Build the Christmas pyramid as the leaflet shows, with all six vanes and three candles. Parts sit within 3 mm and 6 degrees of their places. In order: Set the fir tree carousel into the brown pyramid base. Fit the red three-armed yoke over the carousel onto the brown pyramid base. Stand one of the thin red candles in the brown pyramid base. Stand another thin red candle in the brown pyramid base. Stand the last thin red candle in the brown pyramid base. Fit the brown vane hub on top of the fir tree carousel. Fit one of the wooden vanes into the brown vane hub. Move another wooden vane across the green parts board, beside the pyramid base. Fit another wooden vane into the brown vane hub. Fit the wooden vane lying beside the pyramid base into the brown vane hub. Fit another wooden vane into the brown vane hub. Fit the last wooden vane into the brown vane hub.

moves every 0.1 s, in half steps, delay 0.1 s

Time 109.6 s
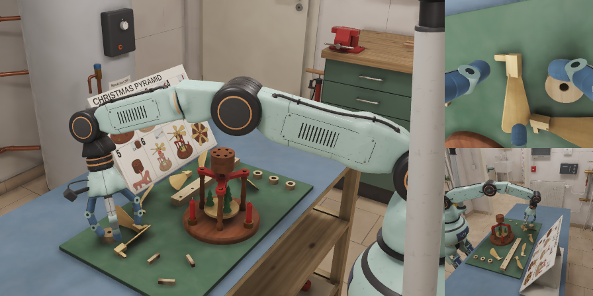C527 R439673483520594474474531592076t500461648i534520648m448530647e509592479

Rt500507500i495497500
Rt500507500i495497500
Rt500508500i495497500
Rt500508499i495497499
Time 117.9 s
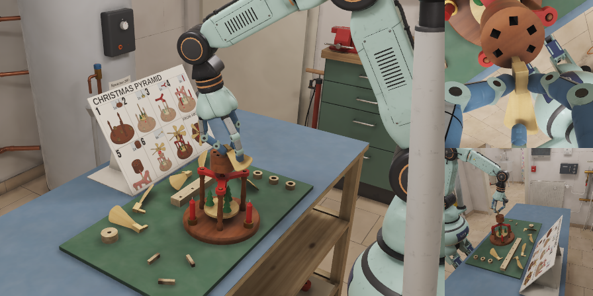C527 R503629503527596496596472490042t500488646i512509647m448530647e559529475

R500512500
hold
hold
hold
Rt500496499i503502500
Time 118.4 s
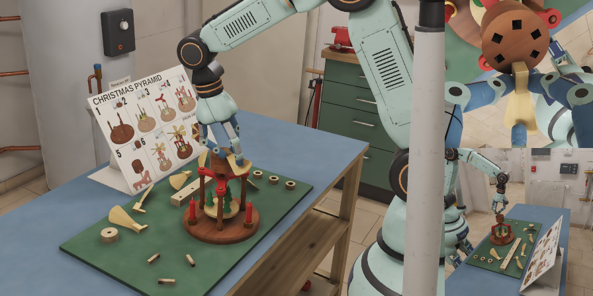C527 R503631503528596496596472490042t500488646i512509647m448530647e558530475

hold
Rt500496499
Rt500494500i503501500
Rt500495502i504501500
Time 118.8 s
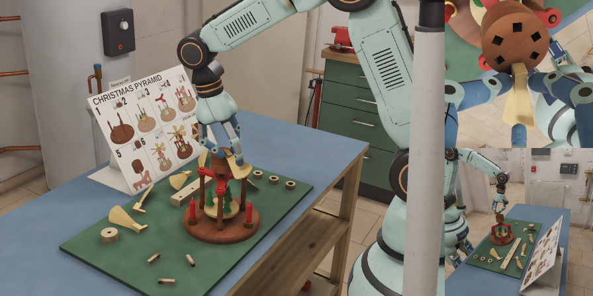C527 R503631503527596496596472490047t500484645i514511647m448530647e558530475

Ri503500500
hold
Ri501499500
hold
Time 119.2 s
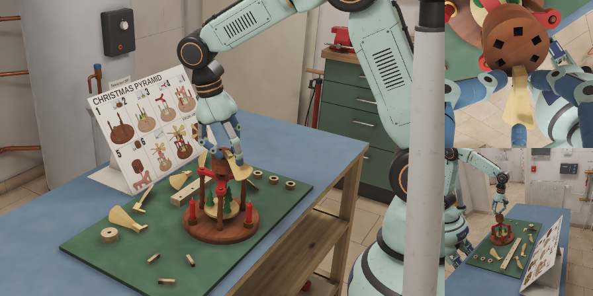C527 R503631503527596496596472490052t500479646i518511647m448530647e558530475

Rt500500501
hold
Rt500499501
hold
R500498500t500498500
